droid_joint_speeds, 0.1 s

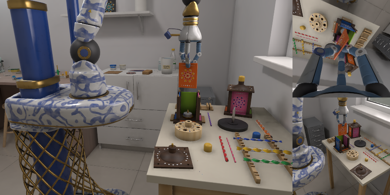R joints -23 13 -9 107 3 61 -67, 453 111 250, 0 1 -100, 18 98 1, 0, tips 0 -10 146, 6 4 144, -5 4 145. Torso joints 527. Base. Camera 463 -757 363, -20 94 -28, 98 21 -2

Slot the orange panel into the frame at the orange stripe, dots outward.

[0.10, 0.08, 0.02, 0.07, -0.01, -0.14, -0.49, 0.89, 0.000, 0.000, 0.000, 0.000, 0.000, 0.000, 0.000, 0.000, 0.000, 0.000, 0.000, 0.000, 0.00]
